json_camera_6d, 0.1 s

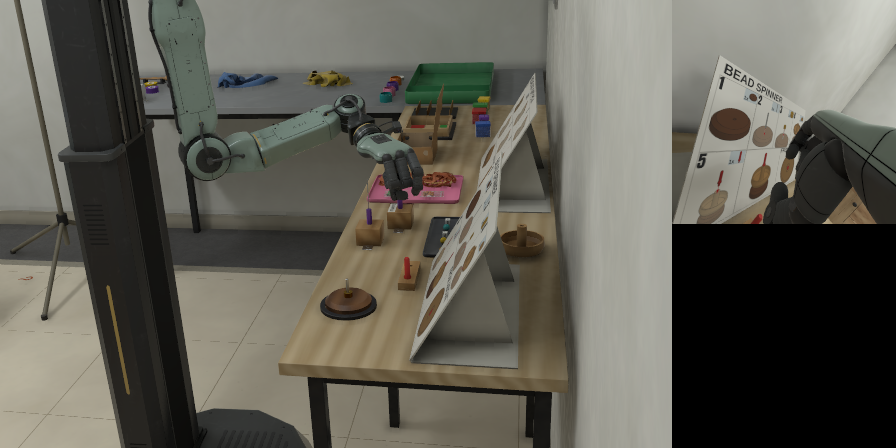R 157 -53 1759, 29 96 -4, 33 -14 -93, 23, tips 22 27 129, 22 86 130, 8 52 89, -13 48 80. Camera 1621, -6 -92 -39
{"arm": {"position": [0.157, -0.053, 1.759], "rotation": [0.900, -0.256, 0.354, 0.327, -0.142, -0.934], "gripper": 0.023, "thumb": [0.022, 0.027, 0.129], "index": [0.022, 0.086, 0.130], "middle": [0.008, 0.052, 0.089], "ring": [-0.013, 0.048, 0.080]}}

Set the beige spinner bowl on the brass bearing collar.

{"arm": {"position": [0.182, -0.067, 1.772], "rotation": [0.836, -0.228, 0.499, 0.463, -0.193, -0.865], "gripper": 0.024, "thumb": [0.022, 0.027, 0.128], "index": [0.022, 0.086, 0.130], "middle": [0.008, 0.052, 0.090], "ring": [-0.013, 0.048, 0.080]}}
